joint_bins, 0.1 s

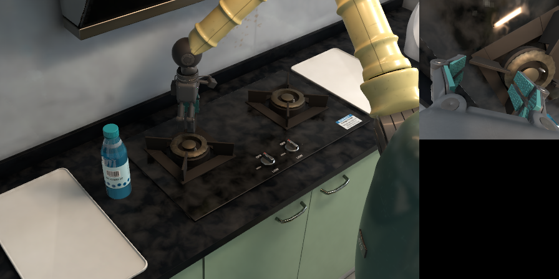R joints 161 44 -15 110 -48 -45 11, 587 -583 60, 0 2 -100, 12 99 2, 96. Torso joints 552. Base. Camera 530 749 1040, 0 -78 -62, -100 0 0

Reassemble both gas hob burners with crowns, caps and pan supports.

135 124 126 133 130 126 129 218 128 128 128 128
